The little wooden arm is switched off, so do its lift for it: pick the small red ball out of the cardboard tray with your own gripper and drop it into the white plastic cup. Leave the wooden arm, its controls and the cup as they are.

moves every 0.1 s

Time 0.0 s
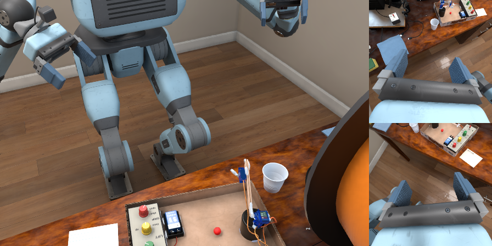C540 R437600412570562466454504411094e340644449 L565591463494557418402511516094e598635565

R500500500500500500460
R508504494500501500460
R520509484500502500460
R530514476500503501460
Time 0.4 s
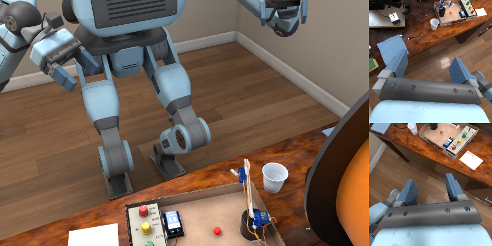C540 R443602407570562465452504412055e343644447 L565591463494557418402511516094e598635565

R535516471500503501478
R536517470499503500500
R537517470499504500500e535507491
R537517470500504501500e537506491
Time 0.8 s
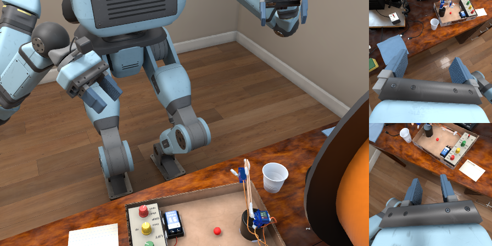C540 R460610394567563461448503415042e357647442 L565591463494557418402512516094e598635565

R538517470500504501500
R537517469499504500500
R537517469499504500500
R537517470499503500500
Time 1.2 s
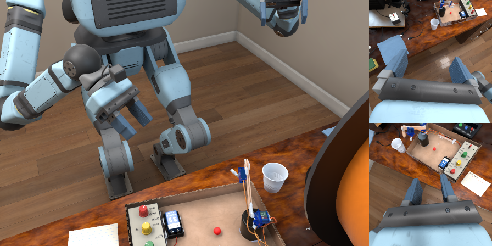C540 R474617382564564457443502418042e373647437 L565591463494557418402511516094e598635565

R537517470499503500500
R537517470500504501500
R537517470500504501500e537495494
R536519470499504500500e536495496
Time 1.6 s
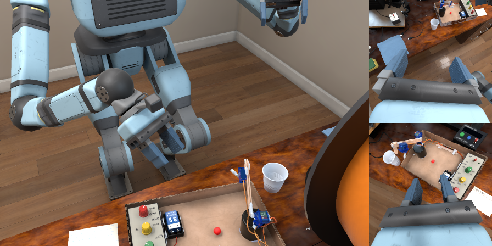C540 R493626366561564454439501421042e388645434 L565591463494557418402511516094e598635565

R536521471499504500500e534493496
R535523471499504500500e534491497
R533526473499503501500e533491498
R529530476500502501500
